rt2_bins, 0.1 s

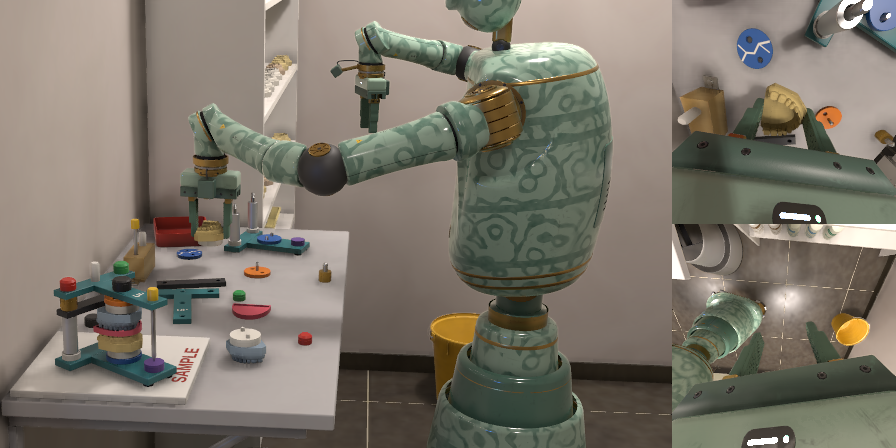R 413 -354 1047, 0 1 -100, 48 -88 -1, 60. L 602 246 924, 0 0 -100, -99 -14 0, 53. Base. Camera -66 2020 1486, 22 -94 -28, -97 -24 3

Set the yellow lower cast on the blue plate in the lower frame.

0 128 128 128 128 128 128 116 122 116 143 128 128 124 155 128 128 128
